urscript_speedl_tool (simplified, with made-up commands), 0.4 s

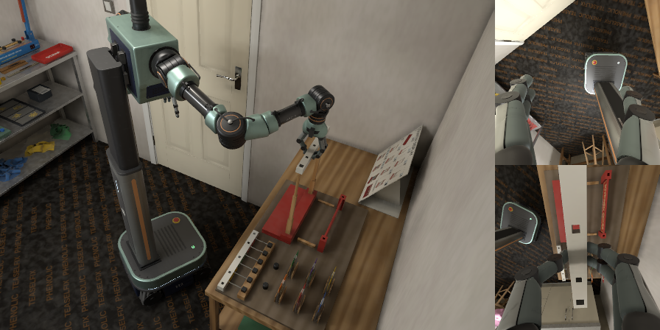R 280 899 1102, 1 100 1, 89 -1 -46, 20, tips 0 -18 145, 12 18 146, -12 18 146. L -348 1143 1739, -2 100 4, 50 4 -87, 126, tips 0 75 145, 12 -74 147, -12 -74 147. Base. Camera 1329, 3 66 75, 100 -5 0

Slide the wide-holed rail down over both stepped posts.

right: speedl(in_tool([0.001, -0.004, 0.060, -0.02, -0.01, 0.00]), a=5)
right: rq_move(246)
right: set_thumb([0.000, 0.000, 0.000])
right: set_index([0.000, -0.004, -0.004])
right: set_middle([0.000, 0.000, 0.003])
left: speedl(in_tool([0.000, 0.000, 0.000, 0.00, 0.00, 0.00]), a=5)
left: rq_move(0)
left: set_thumb([0.000, 0.000, 0.000])
left: set_index([0.000, 0.000, 0.000])
left: set_middle([0.000, 0.000, 0.000])
set_base([0.000, 0.000, 0.000])
